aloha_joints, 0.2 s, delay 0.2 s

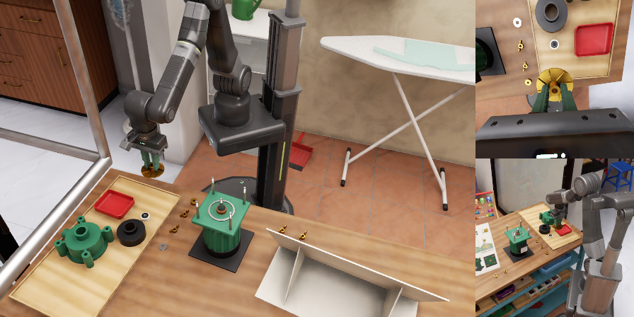R joints -43 33 90 0 57 -2, 445 276 188, 0 0 -100, 70 -71 -1, 21. Torso joints 483. Base. Camera 553 1203 1037, -29 -68 -67, -92 38 2
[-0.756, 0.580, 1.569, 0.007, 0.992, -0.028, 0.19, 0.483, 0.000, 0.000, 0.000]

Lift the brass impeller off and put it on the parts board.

[-0.753, 0.751, 1.639, 0.003, 0.747, -0.030, 0.00, 0.483, 0.000, 0.000, 0.000]
